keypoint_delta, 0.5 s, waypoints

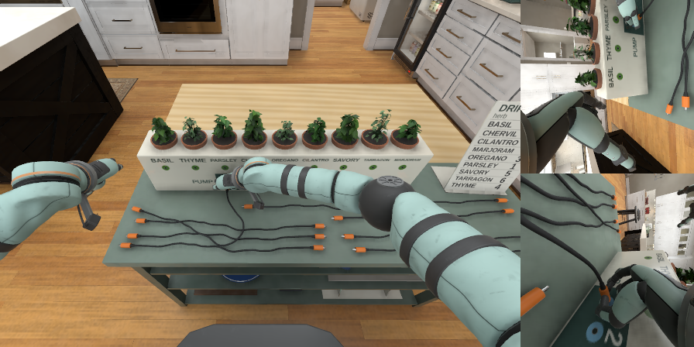R -101 584 453, -1 82 57, -100 1 -2, 1, tips 16 32 89, 18 54 91, 5 38 53. L -374 423 343, -58 77 28, -44 0 -90, 61, tips 13 11 103, 13 -89 104, 5 -36 63. Base. Head 0 45. Camera 1411, 0 76 65, 100 0 0

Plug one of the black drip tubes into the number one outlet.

R502500510489500501498500499t501515491i499485491m500500500 L500501501t500500500i499500500m500500500 B500500500
